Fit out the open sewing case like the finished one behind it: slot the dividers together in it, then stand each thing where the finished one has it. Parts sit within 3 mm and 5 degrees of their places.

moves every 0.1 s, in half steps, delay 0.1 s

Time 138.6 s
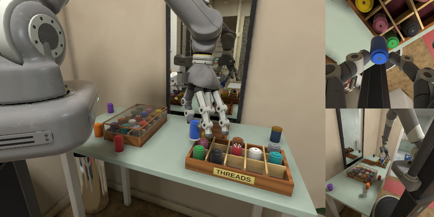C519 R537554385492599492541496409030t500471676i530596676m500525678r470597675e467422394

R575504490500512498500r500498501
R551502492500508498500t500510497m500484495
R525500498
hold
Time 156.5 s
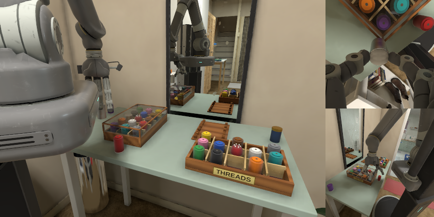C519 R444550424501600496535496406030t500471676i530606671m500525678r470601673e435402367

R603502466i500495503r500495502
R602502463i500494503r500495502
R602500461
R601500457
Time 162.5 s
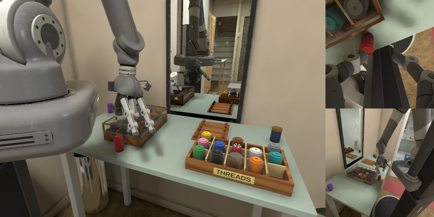C519 R464563399490598485564495423045t500465676i530625657m500533678r470624657e447405375

R484500506
hold
hold
hold
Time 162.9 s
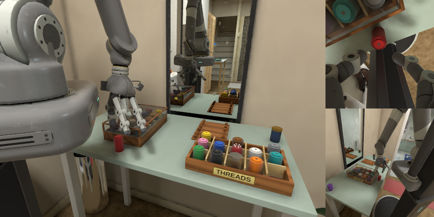C519 R460563400489598484565495424045t500465676i530625657m500533678r470624657e447405375

R500526500
R500550500
R502552500
R502538500t500504500m500496500
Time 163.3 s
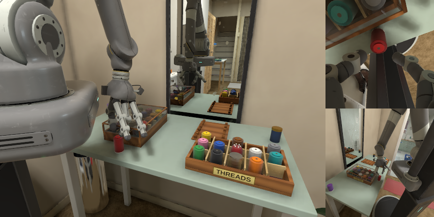C519 R460570400489598484565495424045t500465676i530625657m500533678r470624657e450410384

R499522498t500505500m500495500
Rm500495500
R500502500t500505500m500495500
Rt500501500m500499500
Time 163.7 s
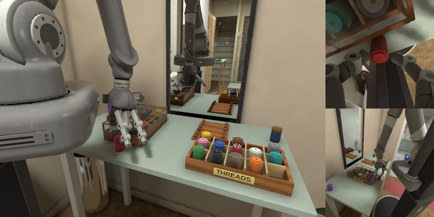C519 R460574400489598484565495424036t500469676i530625657m500529678r470624657e451412387

Rt500506499i500498502m500491498r500498502
Rt500513496i500494505m500479493r500494505
R500494498t500520493i500493506m500469487r500493506
R500466498i500493506m500473489r500493506
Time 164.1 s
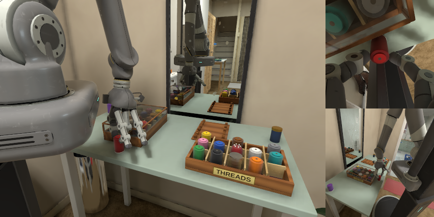C519 R460574400489598484565496424031t500471676i530622660m500526678r470621660e451412386

R502436499t500518494i500492506m500474490r500492506
R513412499t500516495i500492506m500476492r500492506
R530406497500498500500i500492506m500477492r500492506
R549428494500488502500t500515495i500492505m500478492r500492505
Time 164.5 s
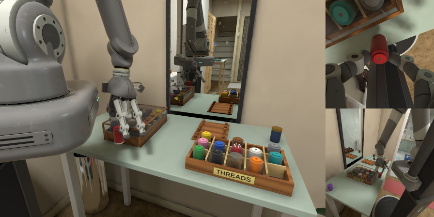C519 R462559400489598485565496424030t500472675i530613667m500525678r470612667e446402368

R566456492498478501500i500493504m500478492
R584480492498472500500t500514496i500497502m500479493r500497502
R597494489498468500500t500513496i500495503m500480493r500496502
R604500487498466500500i500495503r500495502
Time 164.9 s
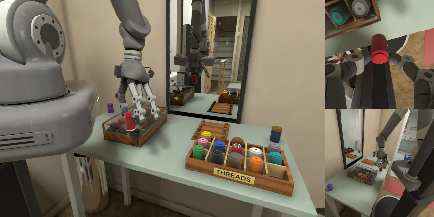C519 R478550398491598483577496437030t500472675i530606671m500526678r470606671e451401366

R608502488500468498500i500497502r500497501
R608502488500468498500i500498501m500481493r500496502
R609500486499468498500r500494503
R611500486499468498500i500500499r500494503
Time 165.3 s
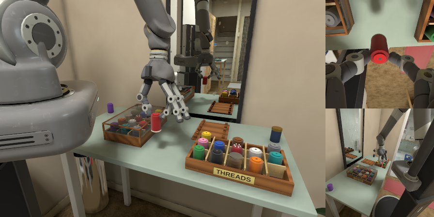C519 R505550394496598481592496461030t500472675i530601674m500526678r470600674e460405370

R611502486500468500500i500499500
R609502486500468500500i500498501r500497501
R608500488500468498500i500495502
R608500488501468496500
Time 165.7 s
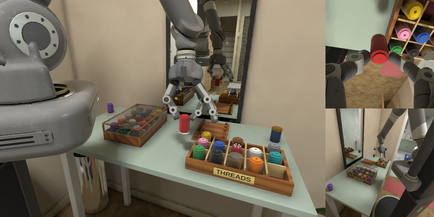C519 R526551392499598480598497481030t500472675i530600674m500526678r470595676e471410373

R608500488500468498500
R609500486500468498500i500497501
R609500486500468498500
R606500487500468498500
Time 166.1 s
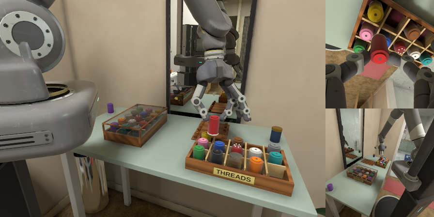C519 R554551388505598481600497509030t500472675i530595676m500526678r470594677e484415373

R606500487500468498500
R598502487500468498500
R583504488502470499500
R557514494502480499500
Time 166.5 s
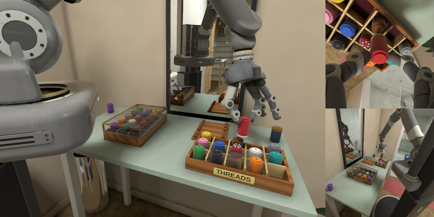C519 R573551386509598483595497530030t500472675i530594676m500526678r470594676e496422371

R534524496
R512520501
R502506500500500498500
R498500500
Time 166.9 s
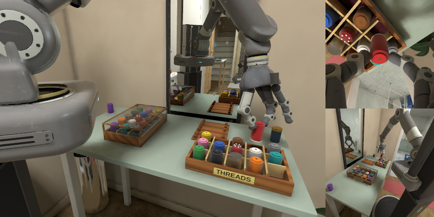C519 R580555385510598484593496536030t500472675i530594676m500526678r470594676e499426371

hold
R500504502
R498522500
R498542500
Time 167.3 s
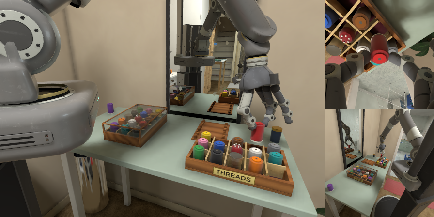C519 R580556385511598484593496536030t500472675i530594676m500526678r470594676e500427372

R500558500
R500562500
R500550500
R500534500t500510497m500485495
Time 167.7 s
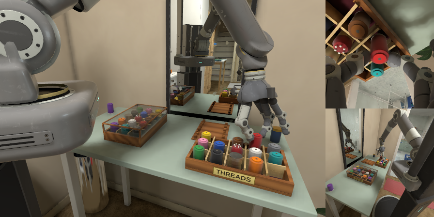C519 R579569385510598484593496536030t500472675i530594676m500526678r470594676e505433374

R500518498t500503499m500495499
R500508498t500499500m500501500
Rt500498500m500502500
Rt500497500m500503500
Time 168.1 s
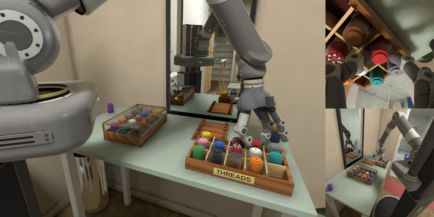C519 R580572385511598484593496536033t500471675i530594676m500527678r470594676e506434375

Rt500496500m500504500
Rt500494500i500514493m500505500r500515492
Rt500496500i500520489r500517491
R500492500i500522487m500502500r500517490
R503464503i500516489r500516489
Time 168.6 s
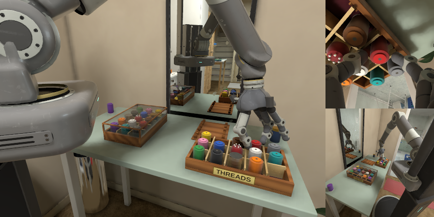C519 R580572385511598484593496536044t500465675i530608669m500533678r470607670e506434375

R510440509500502500500t500499500i500512491m500501500r500514489
R527440523504508501500i500508493r500511491
R548460539509516504500r500507495
R569484554515524506500
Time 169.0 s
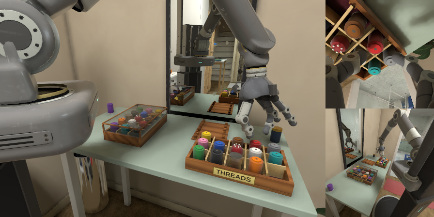C519 R584561389510599486595495532045t500465675i530623659m500533678r470622659e505433373

R579502563517526504500i500504496
R584508568520526503500i500505496
R584510568520528501500
R579510563518526500500
